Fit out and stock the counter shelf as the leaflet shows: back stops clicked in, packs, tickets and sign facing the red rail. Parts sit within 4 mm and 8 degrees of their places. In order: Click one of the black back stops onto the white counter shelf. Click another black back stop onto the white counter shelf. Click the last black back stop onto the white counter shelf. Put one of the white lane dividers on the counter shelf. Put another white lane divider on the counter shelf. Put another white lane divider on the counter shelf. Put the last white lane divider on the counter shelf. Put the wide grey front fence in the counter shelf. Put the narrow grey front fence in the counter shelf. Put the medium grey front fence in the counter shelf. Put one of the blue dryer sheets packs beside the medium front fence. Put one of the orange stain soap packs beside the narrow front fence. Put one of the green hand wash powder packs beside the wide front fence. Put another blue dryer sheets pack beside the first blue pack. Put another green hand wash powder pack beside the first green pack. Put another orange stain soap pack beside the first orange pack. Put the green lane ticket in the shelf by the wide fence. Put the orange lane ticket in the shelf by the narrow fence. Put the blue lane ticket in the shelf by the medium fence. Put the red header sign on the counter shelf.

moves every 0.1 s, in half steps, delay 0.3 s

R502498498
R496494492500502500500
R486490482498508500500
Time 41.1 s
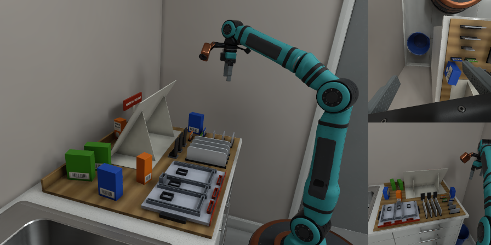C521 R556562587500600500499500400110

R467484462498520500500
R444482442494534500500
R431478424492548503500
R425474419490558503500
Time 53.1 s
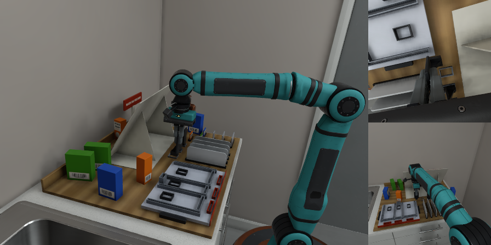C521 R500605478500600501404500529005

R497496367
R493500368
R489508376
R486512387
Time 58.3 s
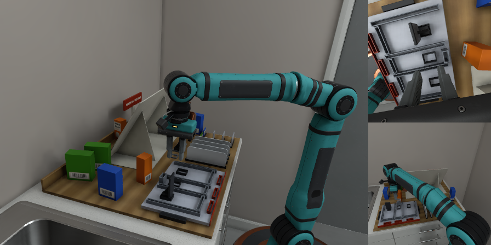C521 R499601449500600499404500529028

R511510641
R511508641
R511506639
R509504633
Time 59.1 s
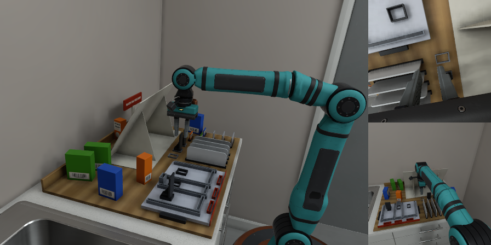C521 R503604500500600499404500529028

R501506525
hold
hold
R502498499
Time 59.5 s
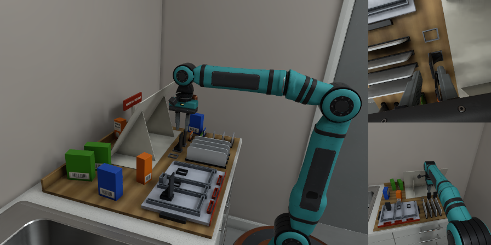C521 R503605514500600499404500529028

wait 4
R501498498
hold
hold
hold
R502512499
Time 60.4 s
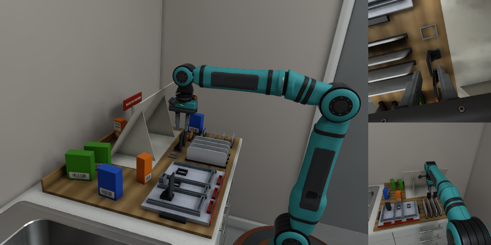C521 R503606514500600500404500529028

R502528499
R501544498
R501550498
R504542499
R502528499
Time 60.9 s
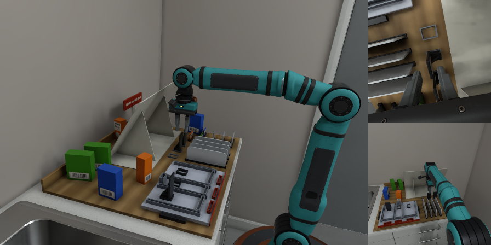C521 R503609514500600500404500529028

R502512499
hold
hold
R502498499500500500472
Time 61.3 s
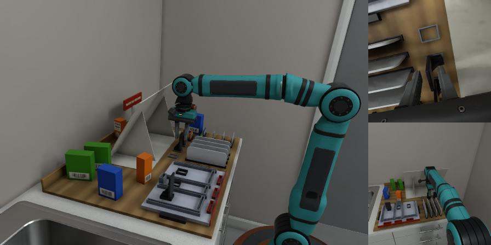C521 R503617514500600500404500529028

hold
hold
hold
hold
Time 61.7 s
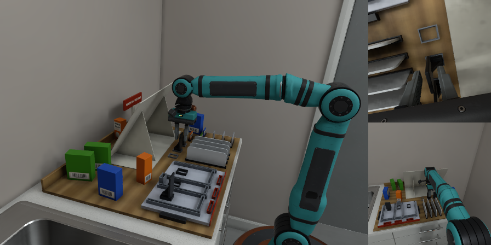C521 R503617514500600500404500529013

hold
R503482497
R501468489
R497454457
R494454420
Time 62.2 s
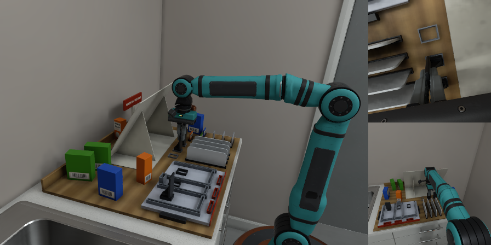C521 R503616513500600500404500529005

R496460386
R501468368
R507476360
R510482357
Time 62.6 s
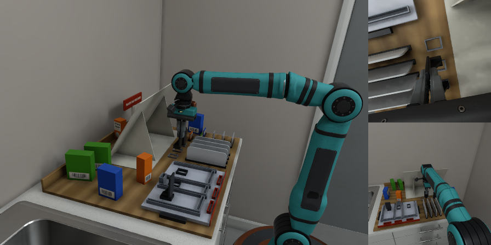C521 R502609501500600501404500529005

R512488354
R508492355
R503498359
R499500368
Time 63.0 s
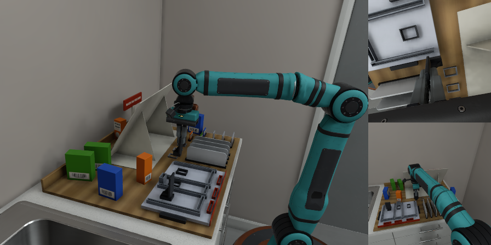C521 R503605475500600501404500529005

R496506386
R495508409
R495512443
R497512470
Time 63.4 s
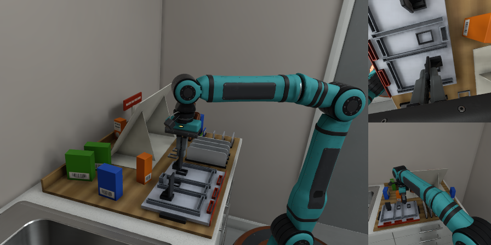C521 R503605450500600501404500529005

R500510487
hold
hold
hold
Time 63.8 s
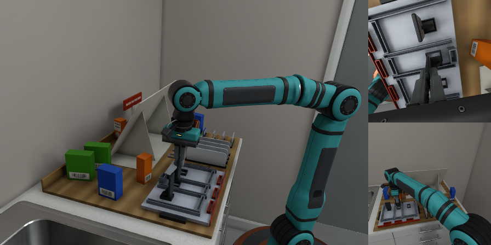C521 R502608442500600500404500529005

hold
hold
R501498502
R501498504
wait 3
R502504499
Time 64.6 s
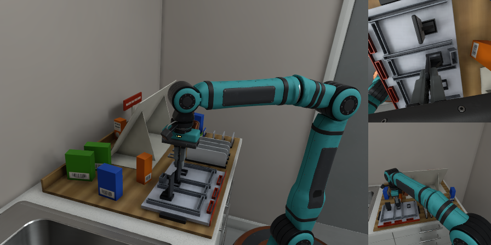C521 R502608442500600500404500529005

R502510499
R502520499
R502528501
R502532501
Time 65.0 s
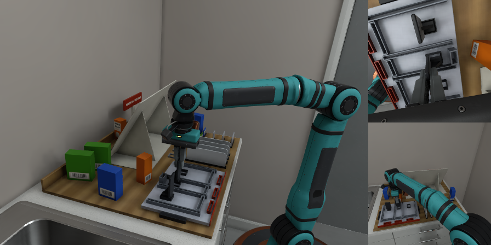C521 R502609442500600500404500529005

R502532501
R502528501
R502532501
hold
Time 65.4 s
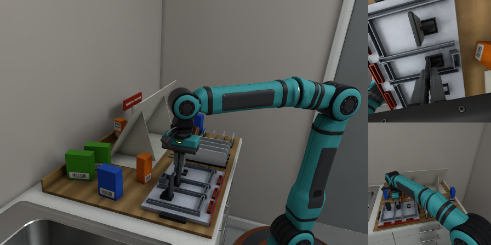C521 R502613442500600500404500529005

R502530499
R502516499
R502500501
R502496501
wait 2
R502496501500500500515
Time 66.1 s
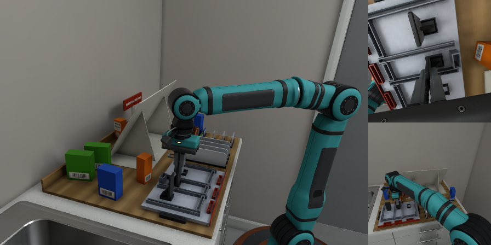C521 R502613442500600500404500529005

hold
hold
R502496499
R502494499
R502482499
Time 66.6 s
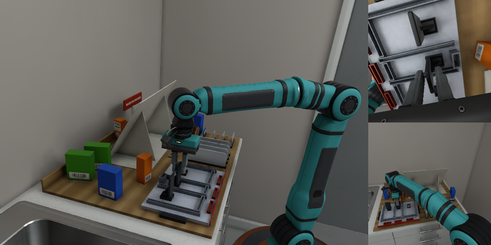C521 R502613442500600500404500529020

R503466503
R503446511
R504434526
R508444560
R511462597500500500508
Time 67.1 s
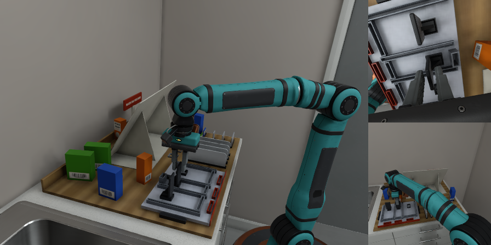C521 R502609443500600500404500529020

R513482626
R512494634
R508504638
R506510638
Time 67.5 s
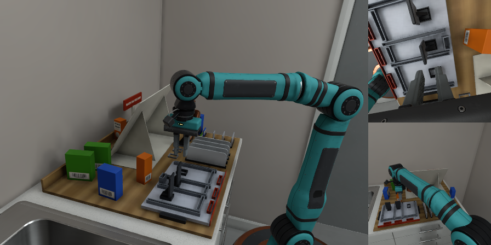C521 R504600458500600499404500529028

R507512640
R507512640
R509512639
R508512638
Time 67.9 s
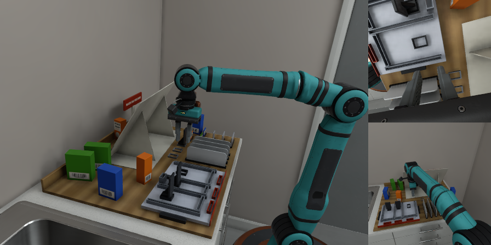C521 R505601481500600499404500529028

R511508633
R511504624
R511502605
R509502583
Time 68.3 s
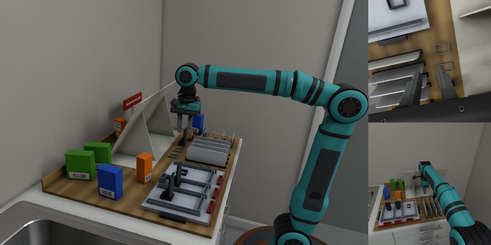C521 R506603507500600499404500529028

R506506555
R504508532
R504504513
R504500505
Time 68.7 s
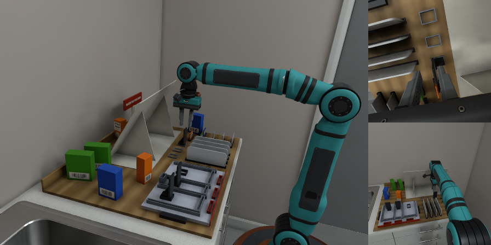C521 R507604525500600499404500529028

hold
R502498499
hold
hold
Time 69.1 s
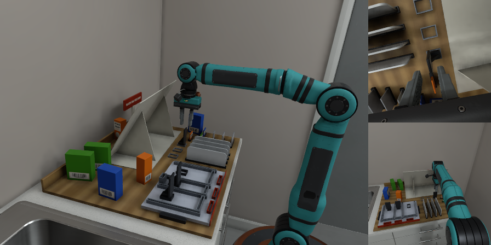C521 R508605528500600500404500529028

hold
R501498498
R503498495
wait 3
R500506500
